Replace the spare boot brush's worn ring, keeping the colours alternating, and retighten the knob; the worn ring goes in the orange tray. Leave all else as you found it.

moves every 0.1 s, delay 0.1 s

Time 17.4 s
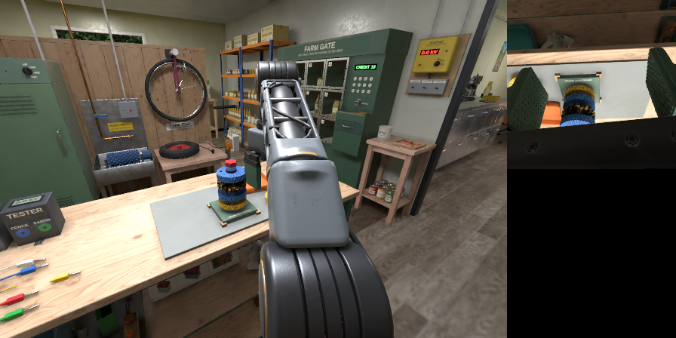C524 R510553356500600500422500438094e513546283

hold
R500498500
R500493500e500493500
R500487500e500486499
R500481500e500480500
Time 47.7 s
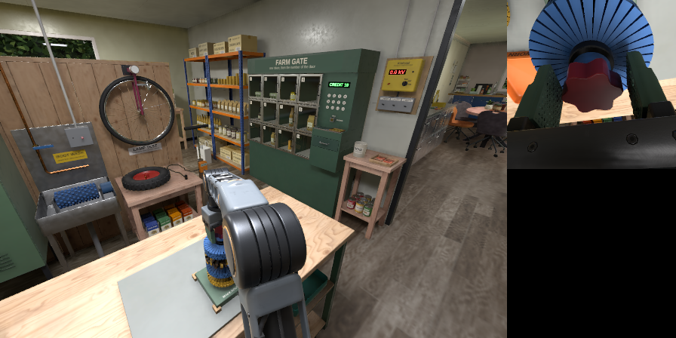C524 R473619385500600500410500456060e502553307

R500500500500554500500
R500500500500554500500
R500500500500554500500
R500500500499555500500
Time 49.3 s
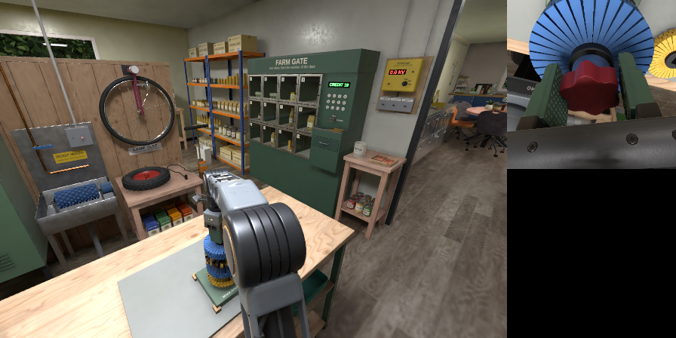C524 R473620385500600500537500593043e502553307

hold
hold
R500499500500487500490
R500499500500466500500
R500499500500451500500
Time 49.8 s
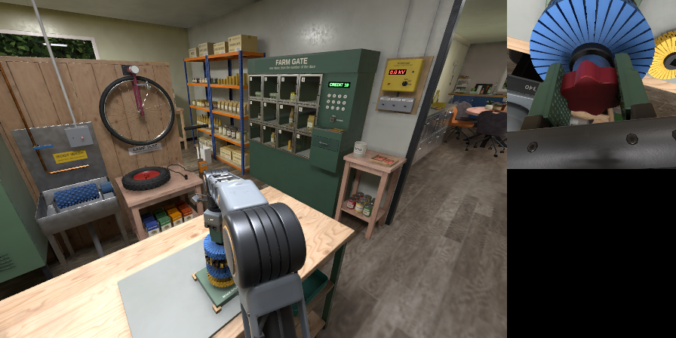C524 R473620385500600500524500597042e502553307

R500499500500446500500
R500499500500446501500
R500499501500446501500
R500499501500446501500
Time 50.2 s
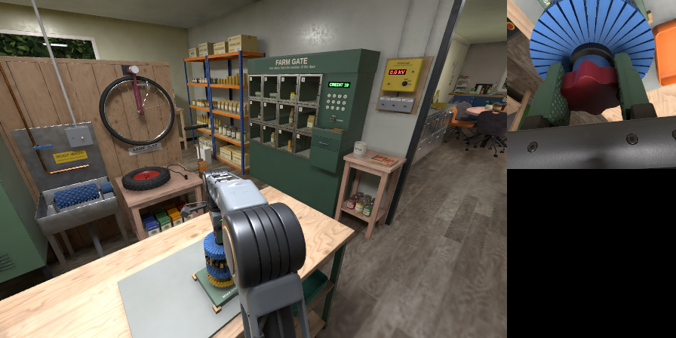C524 R473620385500600500448501585042e502553307

R500499501500445501500
R500500501500445501500
R500500501500446501500
R500500501500446500500
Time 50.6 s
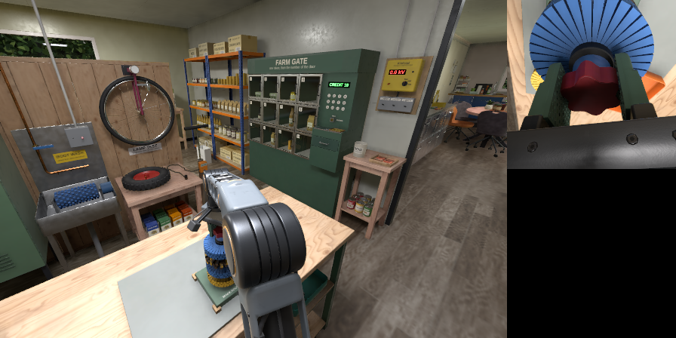C524 R473619385500600500402500521042e502553307

R500500501500446500500
R500500501501445500500
R499500501500446501500
R499500501500446501500
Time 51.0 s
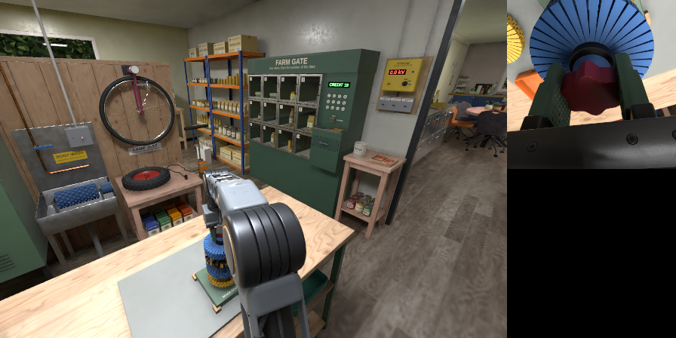C524 R473619385500600500417500445042e502553307

R499500501500446501500
R499500500501445500500
R499500500501445500500
R499499500500446501500
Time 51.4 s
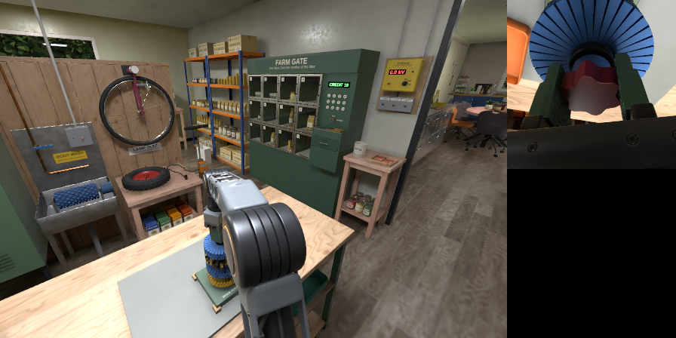C524 R473619385500600500482500402042e502553307

R499499500500446501500
R499500500500445500500
R499500500500445500500
R500500500500446500500
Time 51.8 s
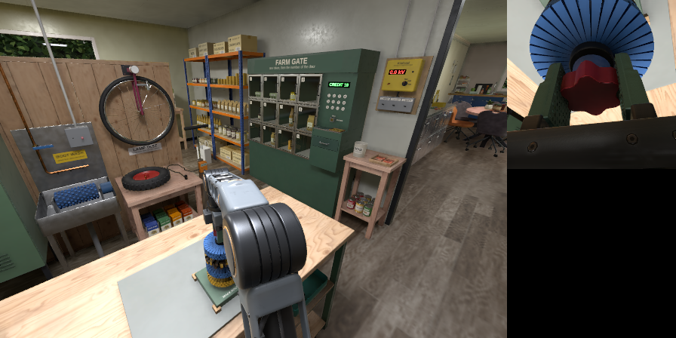C524 R473619386500600500559500419042e502553307

R500499500500446501500
R500498500500446500500
R500498500500446500500
R500498500500457500500
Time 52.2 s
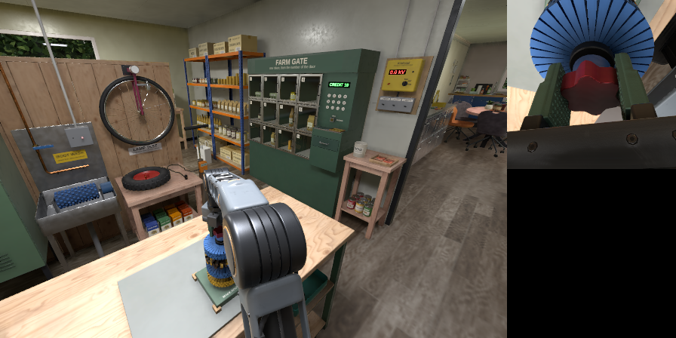C524 R473619386500600500599500486042e502553307

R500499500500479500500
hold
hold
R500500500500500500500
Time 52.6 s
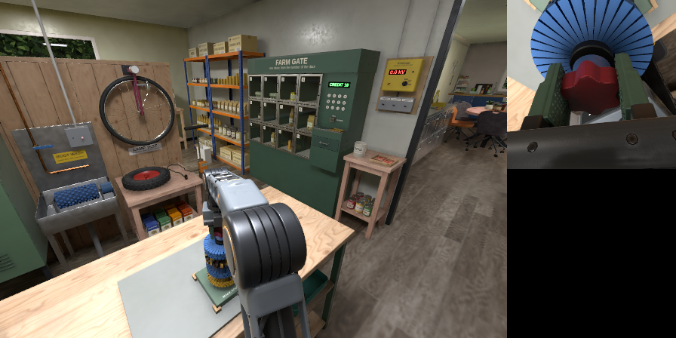C524 R473619386500600500599500514042e502553307

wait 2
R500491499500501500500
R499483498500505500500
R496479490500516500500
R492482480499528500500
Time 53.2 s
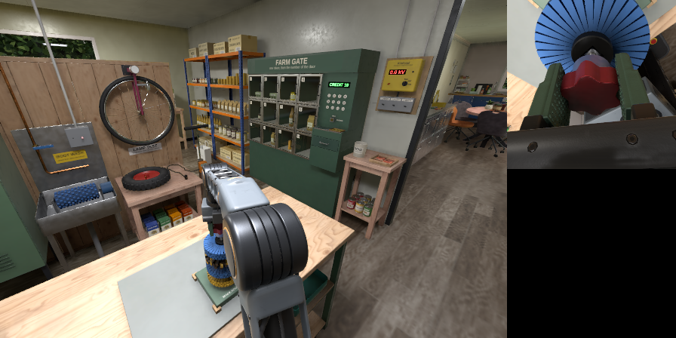C524 R472613384500600500600500504043e503552305

R486495467500539500500
R482512459500547500500
R481525457500551500500
R483533460499551500500
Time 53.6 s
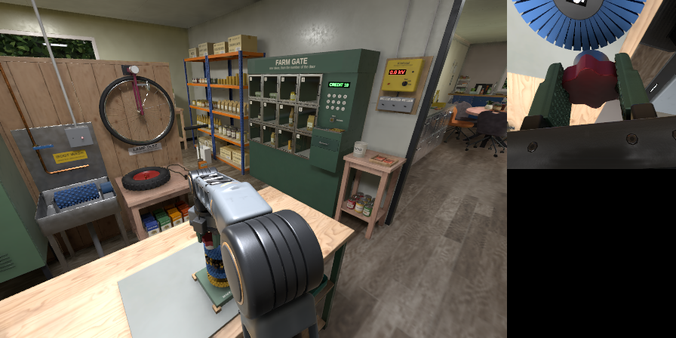C524 R465616368500600501582500442042e504548294

R485538463499551500500
R485541466500552500500
R487544470500552500500
R488546474500552500500
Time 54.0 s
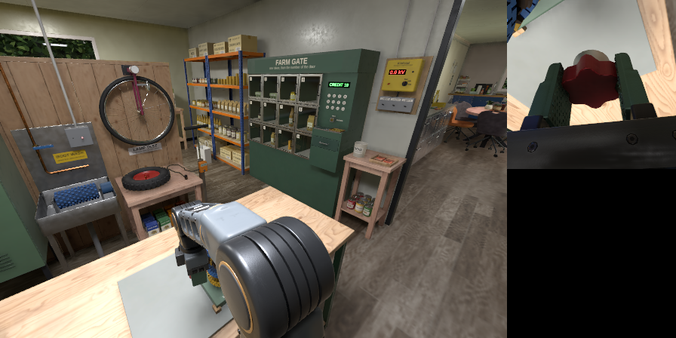C524 R459634353500600500520500402042e504548291

R490549478500552500500
R492550481500551500500
R495548487500547500500
R497543492500542500500
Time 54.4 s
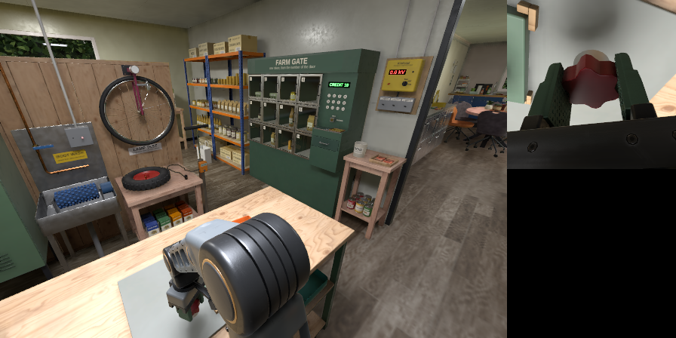C524 R455655345500600500449501414042e497550296

R498535496500532500500
R499525499500521501500
R500517500500511501500
R501511500500504500520
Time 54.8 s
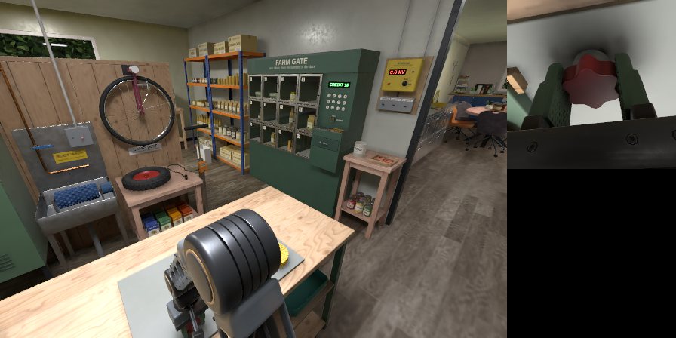C524 R455667344500600500423500437042e492553302

R501508500
hold
R500504500
hold
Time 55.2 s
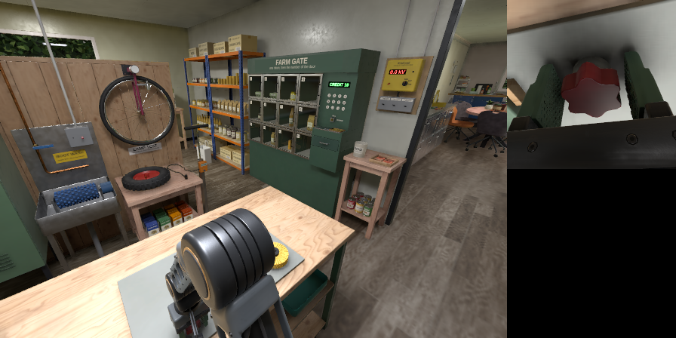C524 R455669344500600500422500437062e491554303

hold
hold
hold
R500491500
R500481500
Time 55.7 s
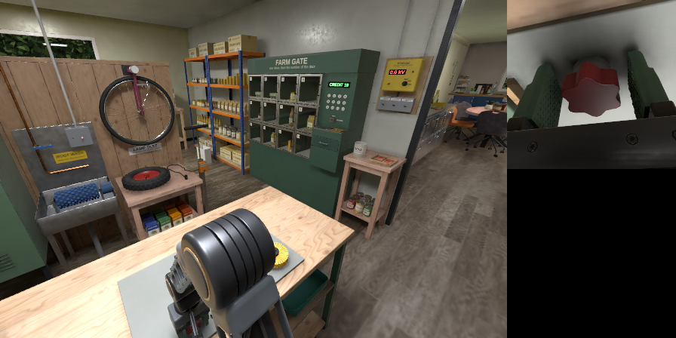C524 R455668344500600500422500437062e492553302

R500467501
R501456502
R502448505
R504446509
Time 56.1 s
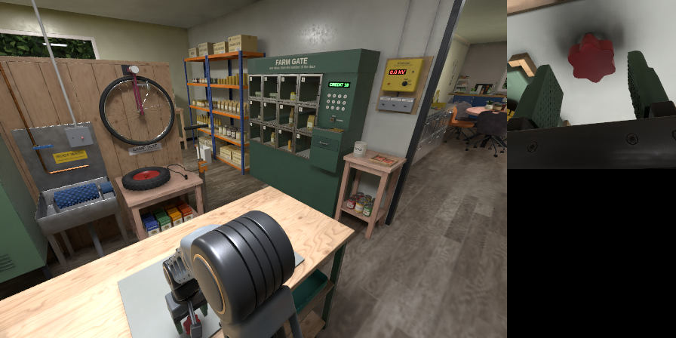C524 R455653344500600500422500437062e500549293

R506447514
R509448519
R511451525
R513455531
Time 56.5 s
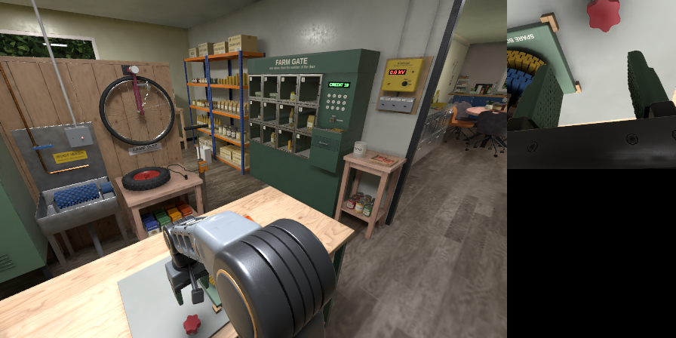C524 R458630351500600500422500437062e505547288

R516462537
R518468542
R520477547
R520487549
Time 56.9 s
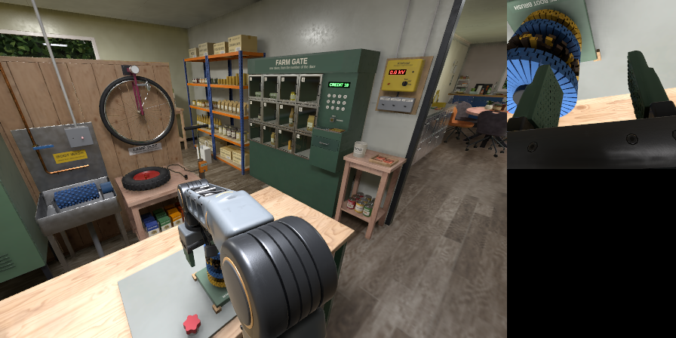C524 R465614367500600500422500437062e504548295

R519502545
R516514537
R509523522
R503527509
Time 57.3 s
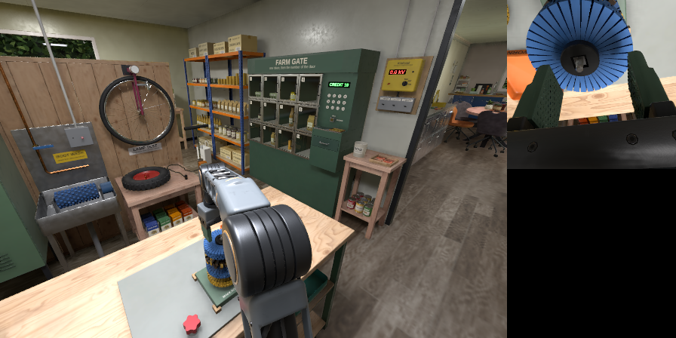C524 R473616385500600500422500437062e502552307

R500522501
R500513500
R500506499
hold
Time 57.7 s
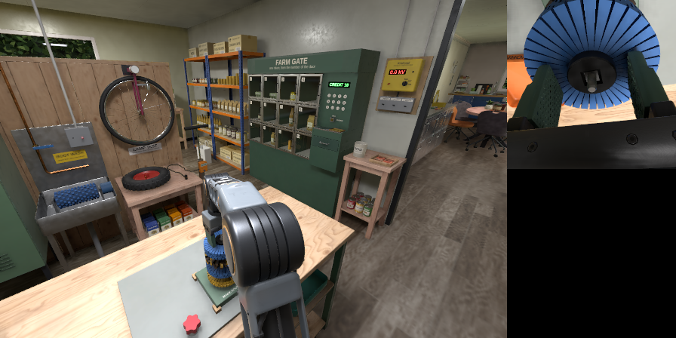C524 R473624385500600500422500437062e502553308

hold
R500500500500500500468
hold
hold
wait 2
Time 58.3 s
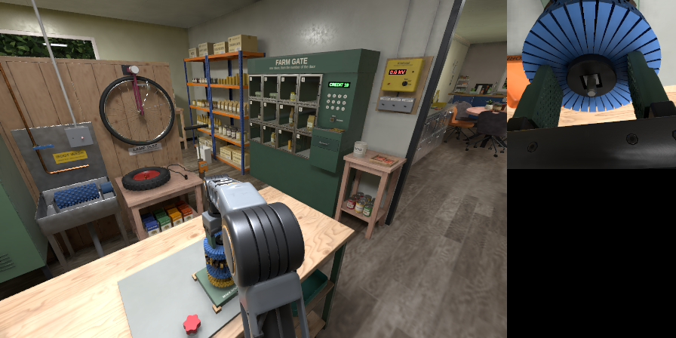C524 R473624385500600500422500437056e502553308

hold
hold
hold
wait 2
R500492500
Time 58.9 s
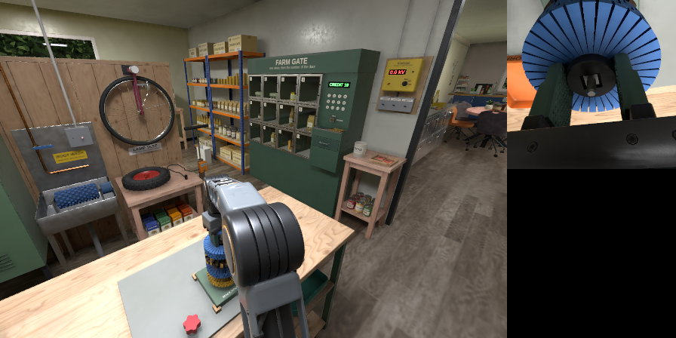C524 R473624385500600500422500437041e502553308

R500481500
R500468500
R499460499
R493459496
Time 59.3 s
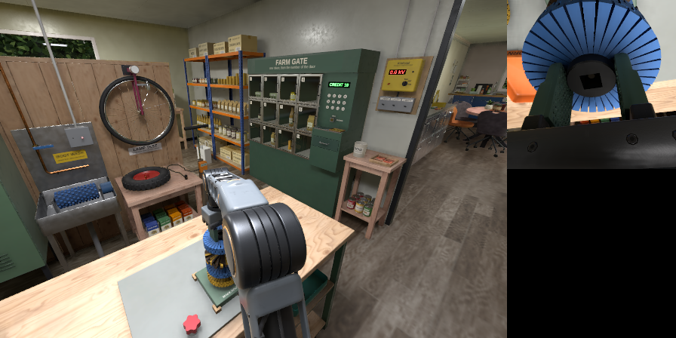C524 R473615385500600500422500437041e502552306

R485466491
R472483483
R461502476
R458518474
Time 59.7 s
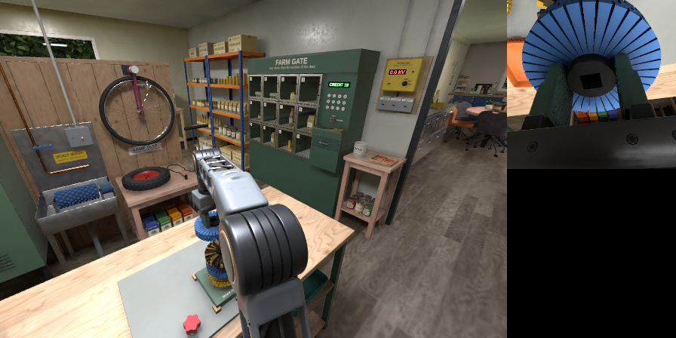C524 R464604380500600500422501437041e500551303

R460528475
R465536478
R468542480
R472546483
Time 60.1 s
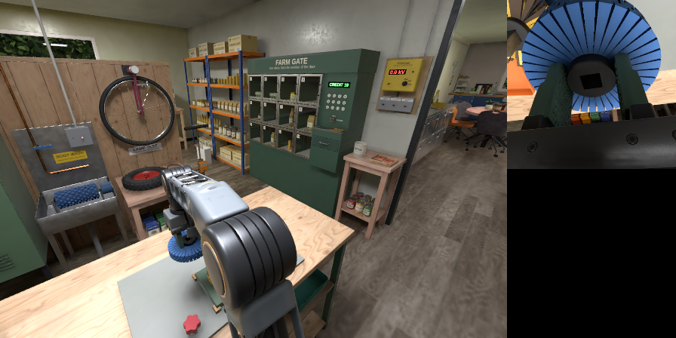C524 R448617370501600500422501437041e495552302

R476548485
R481551488
R485553491
R489553494
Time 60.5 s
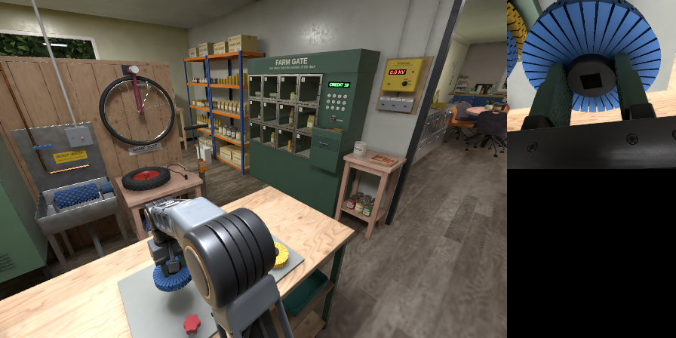C524 R438638364500600500422500437041e488555305

R493550496
R496541497
R498531499
R500520500
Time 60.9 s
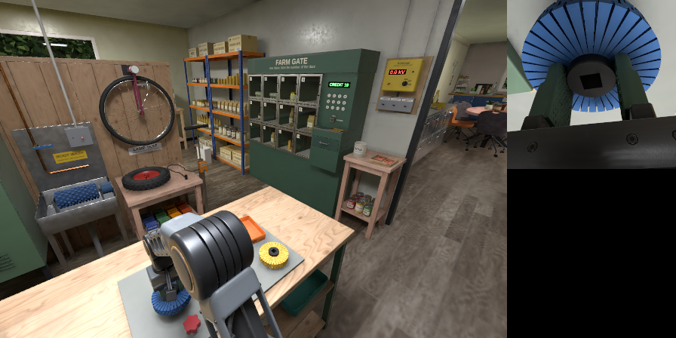C524 R435658362500600500422500437041e483560311

R500512500500500500521
R500506500
hold
hold
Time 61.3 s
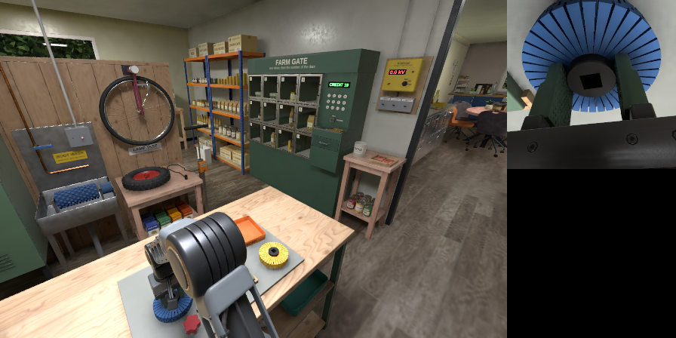C524 R435662362500600500422500437044e481562312

hold
hold
hold
hold
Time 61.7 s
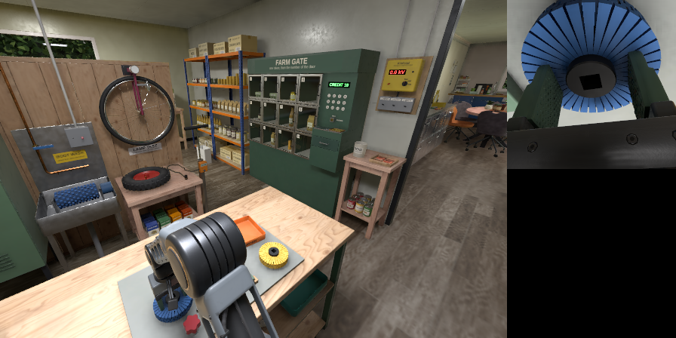C524 R435663362500600500422500437062e481562312

R501492500
R501482500
R502467502503503502500
R503456504505505504500
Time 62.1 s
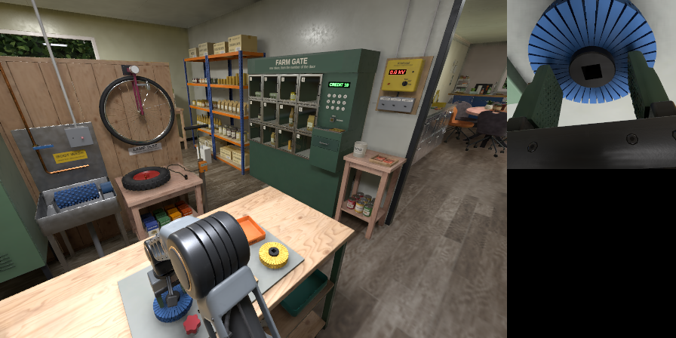C524 R436655362499600502421500438062e484559309

R508450506506506505500
R513449510506506504500
R518451513506507504500
R522453516506507504500
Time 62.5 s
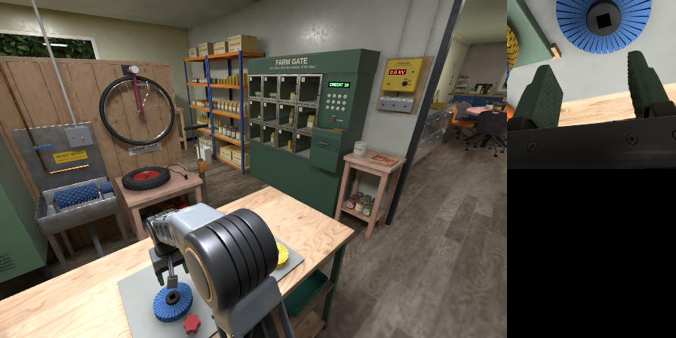C524 R441634366493599511416500446062e494552300

R526456519507506504500
R530459521507506503500
R534465523507507503500
R537470525507507503500
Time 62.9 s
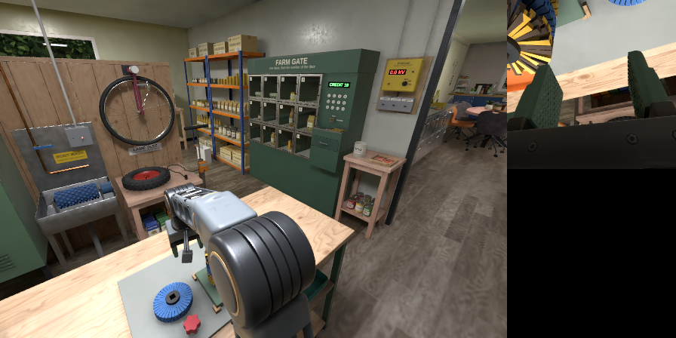C524 R453616375489597522411500454062e503548294

R540478527507507503500
R540488528507506503500
R532506523506506502500
R522522516505505502500
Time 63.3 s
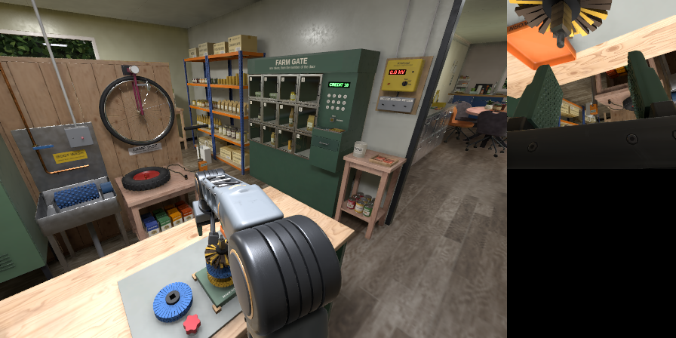C524 R469611386487594532407500463062e507548293

R511535508503503501500
R504541503
R500538500
R499529499
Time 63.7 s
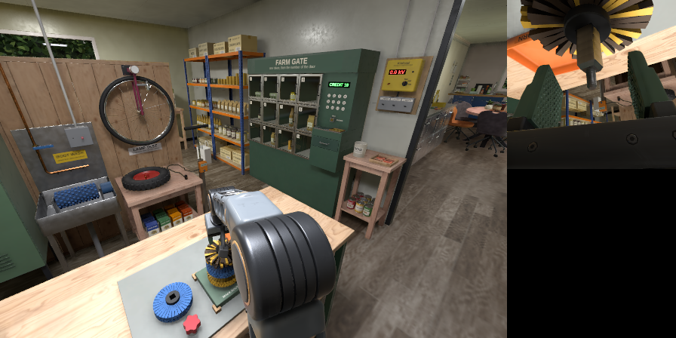C524 R472627388487593535406500465062e506549296

R500519499
R500512500
R500506500
hold
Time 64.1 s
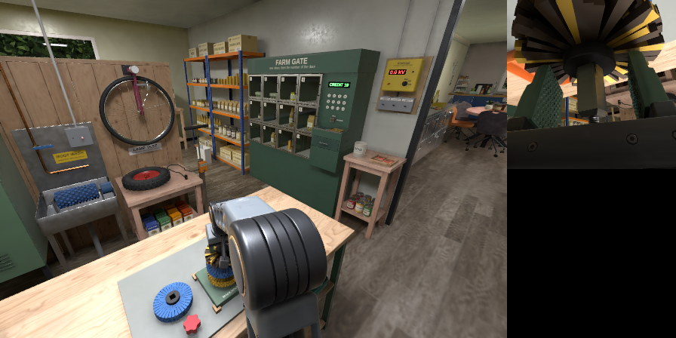C524 R472633388487593535406500465062e505549299

hold
R500500500500500500468
hold
hold
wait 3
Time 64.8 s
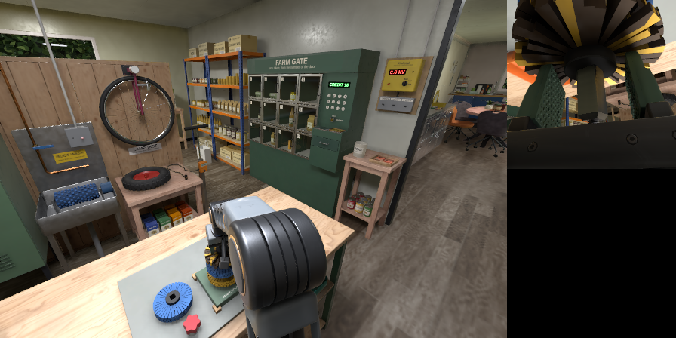C524 R472633388487593535406500465049e505549299

hold
hold
hold
hold
R500491500
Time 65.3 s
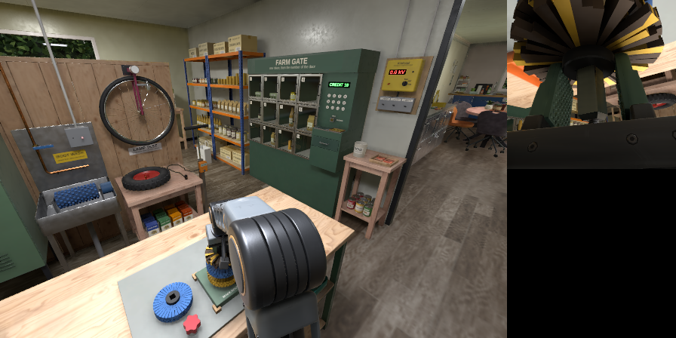C524 R472633388487593535406500465041e505549299

R500481500
R500468500
R500460500
R500455500
